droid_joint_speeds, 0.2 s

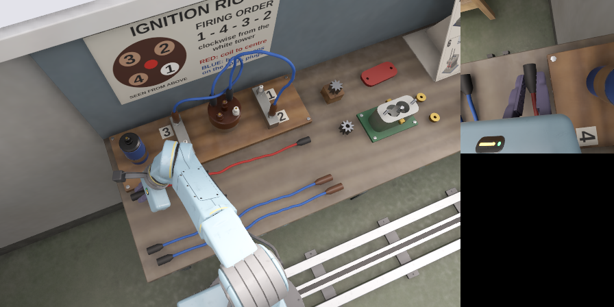R joints 4 10 13 109 23 69 56, 480 168 50, 6 62 -78, 100 -1 7, 18. Torso joints 217. Base. Camera 190 44 939, 31 -15 -94, -38 -92 2

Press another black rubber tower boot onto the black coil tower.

[-0.23, -0.13, -0.03, -0.26, -0.68, -0.18, 0.52, 1.00, 0.000, 0.000, 0.000, 0.00]
